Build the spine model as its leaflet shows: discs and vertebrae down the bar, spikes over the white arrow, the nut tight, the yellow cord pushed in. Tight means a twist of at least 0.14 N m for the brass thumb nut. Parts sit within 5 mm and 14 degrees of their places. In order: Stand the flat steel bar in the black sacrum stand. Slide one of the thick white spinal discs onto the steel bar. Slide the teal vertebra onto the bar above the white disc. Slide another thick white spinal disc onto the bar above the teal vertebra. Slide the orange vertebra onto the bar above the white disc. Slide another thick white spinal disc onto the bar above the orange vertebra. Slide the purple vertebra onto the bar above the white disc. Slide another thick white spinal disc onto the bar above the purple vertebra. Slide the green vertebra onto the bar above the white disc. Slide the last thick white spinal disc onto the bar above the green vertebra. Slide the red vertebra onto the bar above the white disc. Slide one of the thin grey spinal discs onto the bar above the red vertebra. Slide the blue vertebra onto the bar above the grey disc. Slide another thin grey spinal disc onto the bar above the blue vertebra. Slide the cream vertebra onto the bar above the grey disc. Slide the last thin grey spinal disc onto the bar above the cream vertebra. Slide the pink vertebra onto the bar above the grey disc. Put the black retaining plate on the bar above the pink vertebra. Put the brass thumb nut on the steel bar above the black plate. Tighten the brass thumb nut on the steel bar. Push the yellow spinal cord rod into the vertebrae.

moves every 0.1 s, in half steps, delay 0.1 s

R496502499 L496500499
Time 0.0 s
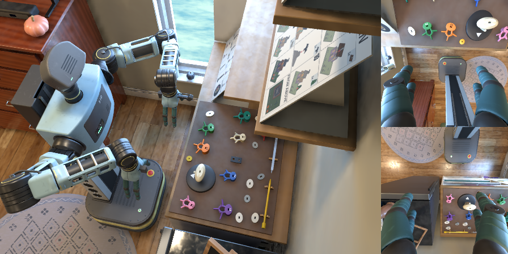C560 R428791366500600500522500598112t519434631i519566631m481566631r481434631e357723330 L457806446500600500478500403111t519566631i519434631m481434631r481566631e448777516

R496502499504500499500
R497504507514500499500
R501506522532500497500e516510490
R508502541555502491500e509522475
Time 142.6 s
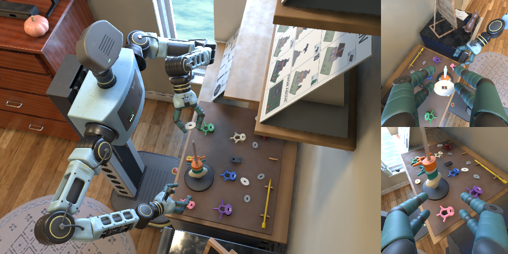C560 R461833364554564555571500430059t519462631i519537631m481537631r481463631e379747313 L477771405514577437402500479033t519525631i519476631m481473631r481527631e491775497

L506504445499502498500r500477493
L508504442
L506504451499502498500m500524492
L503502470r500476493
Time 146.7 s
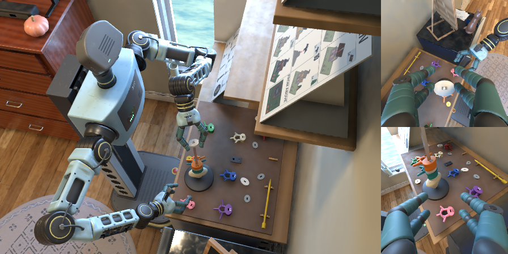C560 R461833363554564555571501430059t519462631i519537631m481537631r481463631e379747313 L479782393514575436402501481033t519525631i519476631m481473631r481527631e490780491

L500534506485500498500r500465484
L498538507484500496500r500464484
L498540507483500496500m500536484
L498542507483500496500
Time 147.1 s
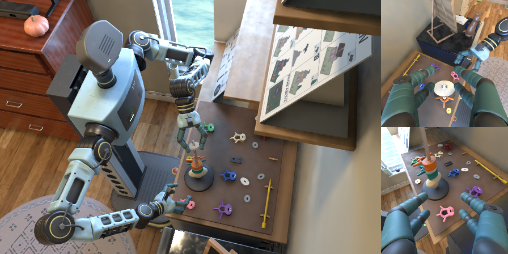C560 R461833364554564555571501430059t519462631i519537631m481537631r481463631e379747313 L479788394515569429402501481033t519525631i519476631m481474631r481526631e487787498

L500540506483500498500
L500538506485500498500r500464483
L499532504487500497500r500463483
L497524505489500497500m500537483
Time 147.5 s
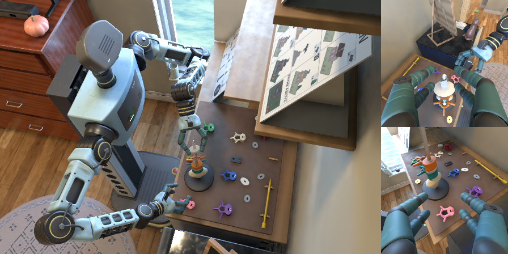C560 R461833364554564555571500430059t519462631i519537631m481537631r481463631e379747313 L479795394516561423402501481033t519525631i519476631m481474631r481526631e482793505

L497514505
Lm500505497r500495497
L497502505m500489505r500509504
Lm500484506r500514505
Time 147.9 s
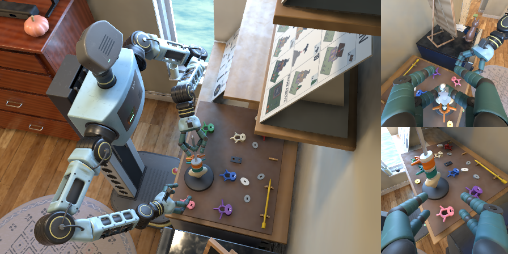C560 R461833363554564555571501430059t519462631i519537631m481537631r481463631e379747313 L479797394516559421402501481033t519525631i519476631m481493625r481506624e480795507

Lm500483506r500516506
L499498504m500485504r500517505
Lm500492502r500511503
Lr500506501
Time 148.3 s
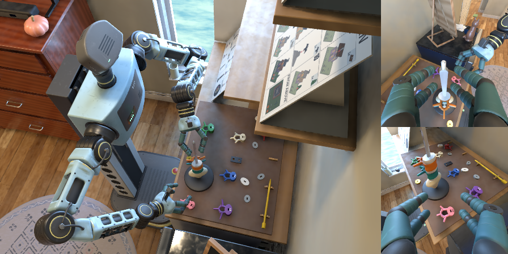C560 R461833364554564555571500430059t519462631i519537631m481537631r481463631e379747313 L479797395516559421402501481033t519525631i519476631m481476631r481524631e480795508

R501500502t500501500i500498500m500498500r500502500 L497498505t500505500i500494500m500494500r500507500
R516504500t500505499i500493499m500493499r500507499 L494498524t500508500i500491500m500492500r500508500e500492523
R537512499498502501500t500501500i500499500m500499500r500501500 L489496546
R567522495497502503500m500501500 L488494565504508501500
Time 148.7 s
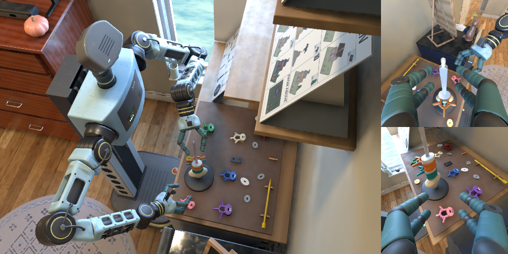C560 R464835363553564555571500430052t519465631i519534631m481533631r481467631e381749312 L478796398516559421402501481046t519531631i519469631m481469631r481531631e480794511

R589530493497502503500 L491494568509516502500
R603540490495506505500 L505498542519532501500
R605548489493510506500 L519502516523542500500
R597552498486518516500 L534502537519538501500
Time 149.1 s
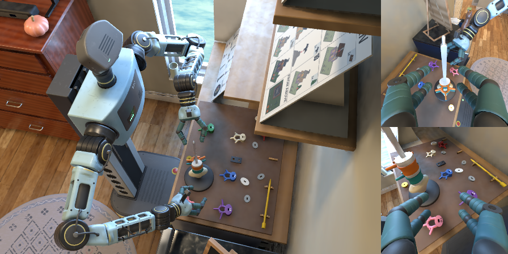C560 R481841362552567553570501428056t519464631i519536631m481536631r481464631e387770312 L478797406504566425400502496049t519533631i519467631m481467631r481533631e481788518

R583554507477524524500 L542500580509524502500
R560550517473530530500 L542496621498508501500
R541544522472530528500 L539496641492496500500
R524534521477524523500 L535498644490492501500
